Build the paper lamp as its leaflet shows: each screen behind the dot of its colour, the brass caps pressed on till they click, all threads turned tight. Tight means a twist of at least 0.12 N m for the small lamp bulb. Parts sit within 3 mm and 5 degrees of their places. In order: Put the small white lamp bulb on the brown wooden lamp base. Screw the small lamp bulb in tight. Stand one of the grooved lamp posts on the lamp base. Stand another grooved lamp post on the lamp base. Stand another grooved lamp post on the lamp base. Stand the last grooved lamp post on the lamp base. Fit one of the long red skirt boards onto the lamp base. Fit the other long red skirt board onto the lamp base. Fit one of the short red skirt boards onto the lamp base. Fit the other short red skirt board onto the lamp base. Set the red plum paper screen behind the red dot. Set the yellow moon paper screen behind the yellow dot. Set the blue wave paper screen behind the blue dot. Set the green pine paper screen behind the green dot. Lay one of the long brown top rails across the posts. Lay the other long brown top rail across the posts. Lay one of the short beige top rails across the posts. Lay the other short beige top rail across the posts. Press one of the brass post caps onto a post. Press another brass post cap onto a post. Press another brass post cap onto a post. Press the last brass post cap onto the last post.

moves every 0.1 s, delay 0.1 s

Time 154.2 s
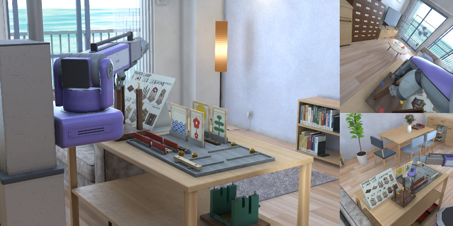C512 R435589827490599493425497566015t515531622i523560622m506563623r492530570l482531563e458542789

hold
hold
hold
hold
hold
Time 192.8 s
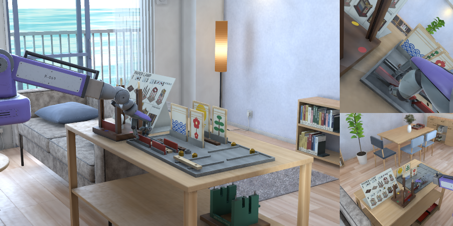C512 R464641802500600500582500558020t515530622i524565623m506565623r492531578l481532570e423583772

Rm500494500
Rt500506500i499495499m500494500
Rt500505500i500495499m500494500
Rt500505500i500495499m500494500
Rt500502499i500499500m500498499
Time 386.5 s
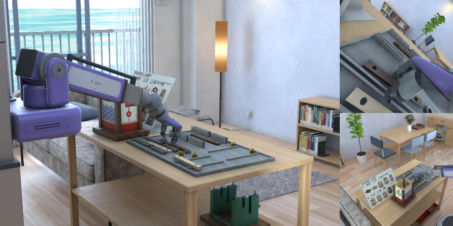C512 R497647796499600499582501557021t515527622i524564623m506562623r492532578l482532570e461588759

Rt501514496i499494499m499494498l501499496
Rr500499496l502499496
Ri499494499m500493498r500499496l501499496
Rr500499496l501500496
Rr500499496l501499496
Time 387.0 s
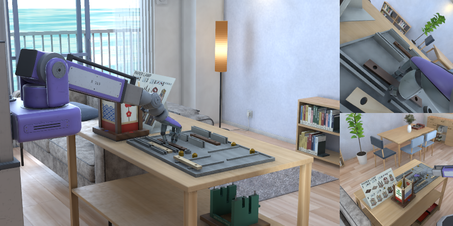C512 R497647796499600499582501557018t515530622i523563623m506563623r492530574l483531565e461588759

Rr500499496l501500496
R499494499t501510497i500496499m499495498r500499496l501500496
R498483500t501509497r500499496
R495471503t501508498i500497499r500499496l500500498
R491464506t500507498m500496498r500500496
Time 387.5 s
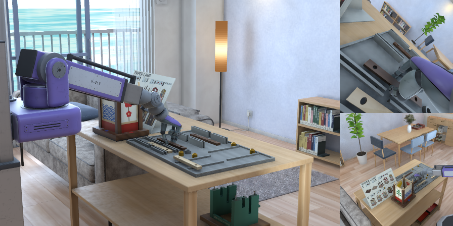C512 R497645796499600499582501557018t515530622i524563623m506562623r492529568l484531559e461586759

R486461508500499500500l500500501
R482457511t500507498
R478454514m500496499r499501499l500500502
R475452516t500506499i500497500l500500502
R474451517500499500500r500501500l501500503
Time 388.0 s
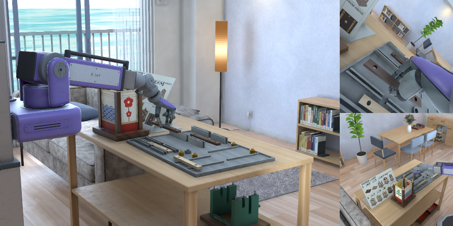C512 R490625801500600499581501558018t515529622i524563623m506563623r492529566l483531558e454570762

R474450517
R475450517
R474450517t500507498i499498500r499500499
R473452517m500497499
R472454518501499500500
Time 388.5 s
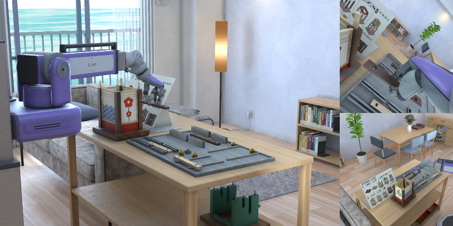C512 R477601809500600499581501559018t515529622i524562623m506562623r492530567l483530560e443550769

R469458521
R465464523
R461470526500499501500
R458476528500498501500
R456481530
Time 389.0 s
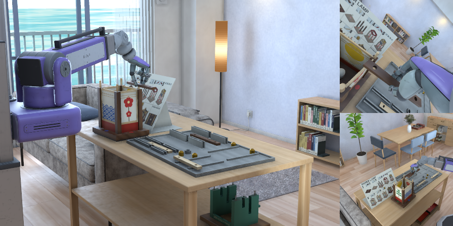C512 R460582820500600500580500559018t515529622i523563623m506563623r492529567l483530560e431535778

R455483530500499500500
R454486531500499500500
R454491530500498500500
R457496528
R460502526
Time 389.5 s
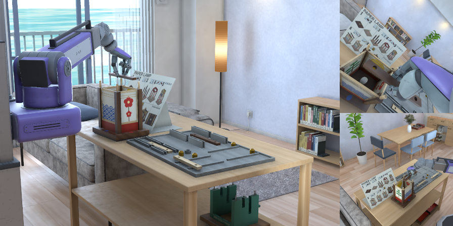C512 R438575835501600499579500561018t515529622i523563623m506563623r492529567l483530560e413529791

R468508521
R476513515
R486513508501499501500
R494507503
hold
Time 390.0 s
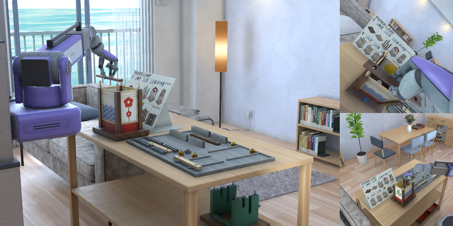C512 R423579845501600499578500562018t515529622i523563623m506563623r492529567l483530560e401532800

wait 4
R501499499
hold
R501500499
hold
hold
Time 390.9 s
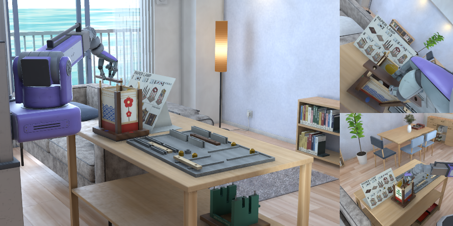C512 R423580845500600500578500562018t515529622i523563623m506563623r492529567l483530560e402532800

Rt501506498m499496498r500500499
hold
hold
hold
hold
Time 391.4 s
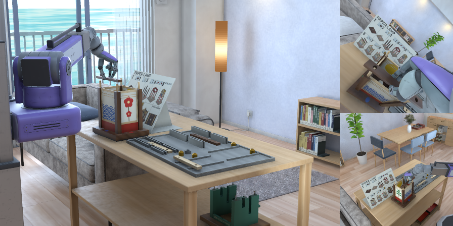C512 R423580845500600500578500562018t515529622i523563623m505562622r492529568l483530560e402532800

R500500499
R500502498499500501500
R500504498
R500504498
R500504498
R500503498
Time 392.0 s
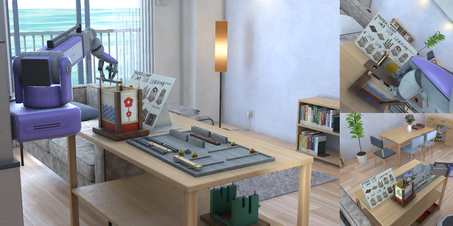C512 R423581845499600499578501562018t515529622i523563623m505562622r492529568l483530560e402533800

R501503499
R501503499
hold
hold
hold
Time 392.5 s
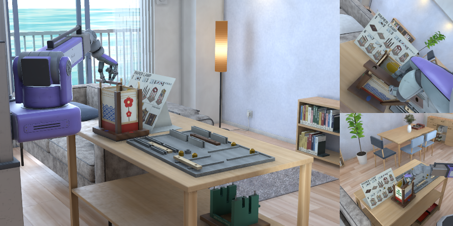C512 R423583845499600499578501562018t515529622i523563623m505562622r492529568l483530560e402535800

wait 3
R500495499500501501500
R500492499
R500493499500500500500
hold
Rt499507498i500499500m501498499l500501502
hold
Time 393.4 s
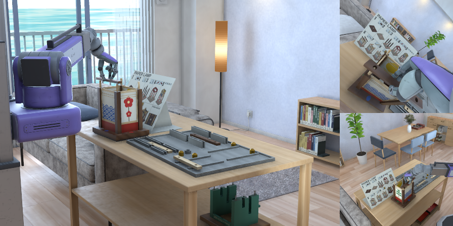C512 R423581845499600499578502562018t515529622i523563623m505562622r492529568l483530560e402533800

hold
hold
Rt501506499i500498500m499495499l501500501
hold
hold
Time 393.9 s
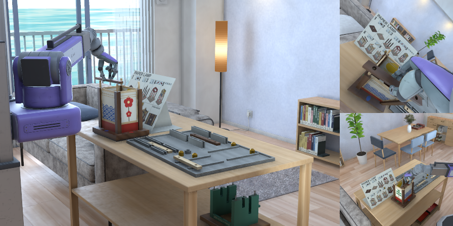C512 R423581845499600499578502562019t514529622i523563623m506563623r492529568l482531561e402533800

R500500499501502499500
R499500499502504499500
R499501499
R500502499
R500503499
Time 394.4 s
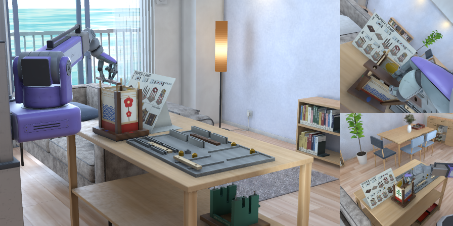C512 R423582845500600500581500559018t515529622i524563623m506562623r492529568l483531561e401534800

R500503499
R500503499
hold
hold
hold
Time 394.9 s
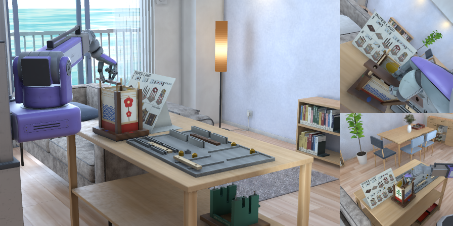C512 R423583845500600500580500559018t515529622i524563623m506562623r492529568l483531561e401535800

hold
hold
hold
R500496499
R500493499
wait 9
R501500499500497499500
